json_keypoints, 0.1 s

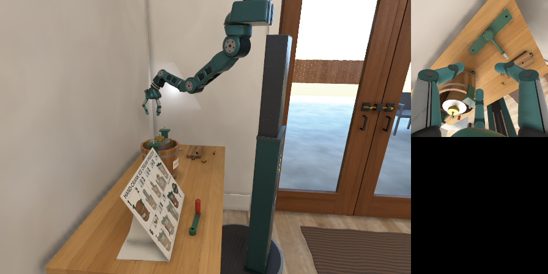R 651 -122 319, 0 0 -100, -82 -57 0, 68, tips 0 -43 153, 36 21 152, -36 21 153. Base. Camera -256 1208 710, 36 -87 -33, -92 -38 1
{"arm": {"points": [651.0, -122.5, 439.4, 686.4, -97.0, 319.3, 614.6, -147.0, 319.4], "thumb": [0.0, -42.7, 152.8], "index": [36.0, 20.8, 152.0], "middle": [-36.4, 21.0, 152.7]}, "base": [0.0, 0.0, 0.000]}

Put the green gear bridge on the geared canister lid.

{"arm": {"points": [647.2, -122.9, 441.7, 683.0, -97.4, 321.8, 611.4, -147.2, 321.6], "thumb": [0.0, -42.3, 152.3], "index": [35.6, 20.4, 152.0], "middle": [-36.4, 20.8, 152.8]}, "base": [38.8, -1.4, -0.080]}
